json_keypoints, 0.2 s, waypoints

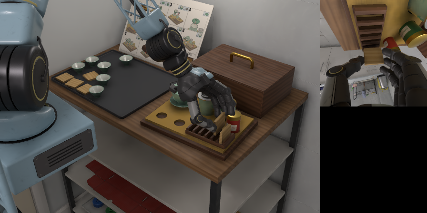R 606 -112 114, 28 -53 -80, 96 16 23, 52, tips 0 -37 176, 30 31 177, 0 38 178, -30 31 178. Base. Camera -197 -745 838, 56 62 -56, 73 -68 -3
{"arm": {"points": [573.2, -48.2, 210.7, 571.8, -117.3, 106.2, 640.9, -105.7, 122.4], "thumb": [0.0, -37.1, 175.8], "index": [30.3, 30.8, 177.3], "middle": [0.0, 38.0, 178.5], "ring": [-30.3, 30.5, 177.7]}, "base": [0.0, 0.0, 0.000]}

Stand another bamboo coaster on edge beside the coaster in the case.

{"arm": {"points": [572.5, -47.8, 207.8, 578.5, -116.9, 105.9, 633.2, -107.6, 118.7], "thumb": [0.0, -31.0, 174.8], "index": [30.3, 30.0, 177.3], "middle": [0.0, 28.4, 176.6], "ring": [-30.3, 30.6, 177.7]}}
